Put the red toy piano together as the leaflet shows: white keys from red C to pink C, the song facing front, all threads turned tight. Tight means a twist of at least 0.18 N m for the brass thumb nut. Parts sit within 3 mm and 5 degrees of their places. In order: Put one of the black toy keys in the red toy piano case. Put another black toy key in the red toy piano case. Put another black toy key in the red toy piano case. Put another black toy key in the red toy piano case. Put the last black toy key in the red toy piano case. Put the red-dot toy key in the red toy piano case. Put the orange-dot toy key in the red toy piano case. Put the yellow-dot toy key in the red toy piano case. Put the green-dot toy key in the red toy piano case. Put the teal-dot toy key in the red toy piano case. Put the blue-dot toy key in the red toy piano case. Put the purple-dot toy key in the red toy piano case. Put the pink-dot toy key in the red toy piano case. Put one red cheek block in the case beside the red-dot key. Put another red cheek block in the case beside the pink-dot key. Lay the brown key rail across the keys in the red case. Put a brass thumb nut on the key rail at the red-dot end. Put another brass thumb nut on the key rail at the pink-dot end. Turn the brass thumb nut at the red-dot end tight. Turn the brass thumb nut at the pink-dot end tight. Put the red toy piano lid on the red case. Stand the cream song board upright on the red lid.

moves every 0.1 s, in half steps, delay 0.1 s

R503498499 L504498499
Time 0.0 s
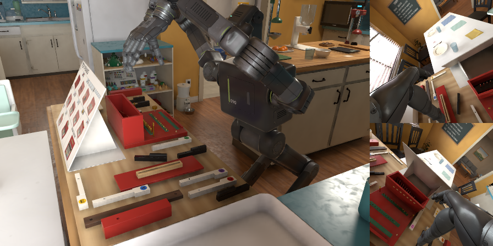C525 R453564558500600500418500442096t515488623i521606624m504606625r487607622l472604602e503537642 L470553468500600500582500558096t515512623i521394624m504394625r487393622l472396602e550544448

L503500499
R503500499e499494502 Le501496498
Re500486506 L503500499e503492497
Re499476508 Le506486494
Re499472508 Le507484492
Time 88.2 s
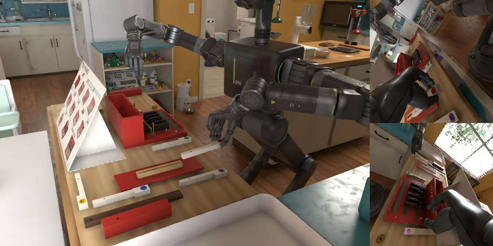C525 R449585560500600499513500401022t515529624i523566626m506565626r490540566l479539560e483556647 L529613464477597488544499410019t516470625i522437626m504436626r490460566l479461559e620565418

L454468603504502495500
L450466601504502495500
L447470598504502495500
L442470596501502496500e374460533
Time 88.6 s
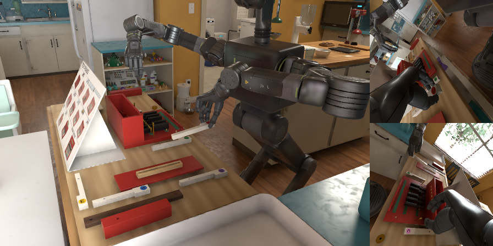C525 R449586560500600500513500401022t515529624i523566626m506565626r490540566l479539560e483556647 L520607485481598490542499409019t516470625i522437626m504436626r490460566l479461559e597558418

L438472595e382460542
L432476593e385464552
L428486587502500501500e394476557
L426500580e398488562
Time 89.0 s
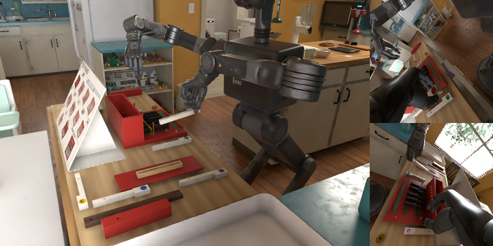C525 R449585560500600499513499401022t515529624i523566626m506565626r490540566l479539560e483556647 L507601505483598491542498409019t516470625i522436626m504436626r490460566l479461559e572550426

L429530565e416508554
L441556548e432526544
L466562524e461532522
L487552508e480528510
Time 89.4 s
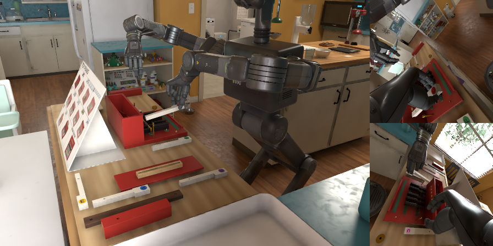C525 R449586560500600499513499401022t515529624i523566626m506565626r490540566l479539560e483556647 L493607519484598491542499409019t516470625i522436626m504436626r490460566l479461559e554551437

L499528497
L503510497
hold
hold
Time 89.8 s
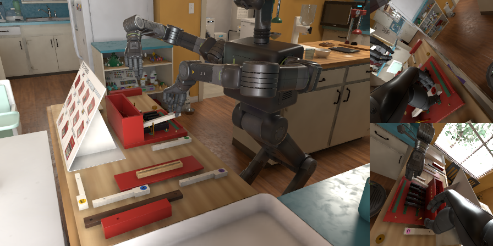C525 R449586560500600500513500401022t515529624i523566626m506565626r490540566l479539560e483556646 L490614520483598491542499409019t516470625i522436626m504436626r490460566l479461559e552555438

hold
hold
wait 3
L504496499
hold
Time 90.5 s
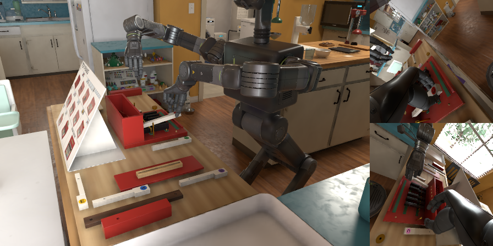C525 R449586560500600499513499401022t515529624i523566626m506565626r490540566l479539560e483556646 L491614520483598491542499409019t516470625i522436626m504436626r490460566l479461559e552555438

hold
L503498499
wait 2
L503500499503498503500
L503502497507496504500
L504504495507496504500
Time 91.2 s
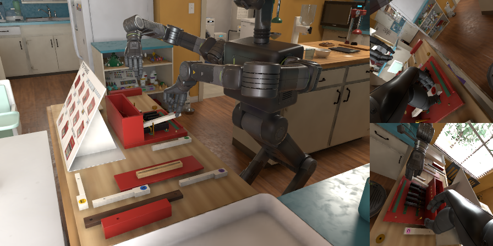C525 R449586560500600499513499401022t515529624i523566626m506565626r490540566l479539560e483556646 L491614520482598492542501409019t516470625i522436626m504436626r490460566l479461559e552555438

L502504494505498504500
L501504498504498501500
L502506501
L502506501
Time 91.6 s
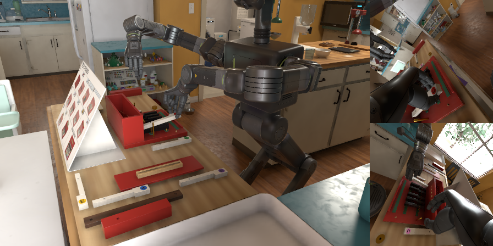C525 R449586560500600499513500401022t515529624i523566626m506565626r490540566l479539560e483556646 L491615519481598496544505410019t516470625i522436626m504436626r490460566l479461559e554557436

L503506499
L503504499
L503506499499500502500
L506514500497500509500
